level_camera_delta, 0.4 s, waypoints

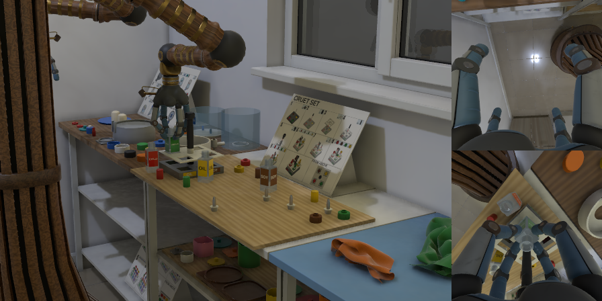R -194 554 2364, 0 100 0, 86 0 51, 36, tips 0 -27 178, 27 0 178, 0 28 177, -28 0 178. L -772 389 2687, 0 100 0, 94 0 -33, 195, tips 0 110 179, 110 0 179, 0 -110 179, -110 0 179. Base. Camera 698, 0 25 97, 100 0 0

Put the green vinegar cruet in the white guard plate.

R500509500500500500485t500514492i478500488m499482491r521500489 L500500500
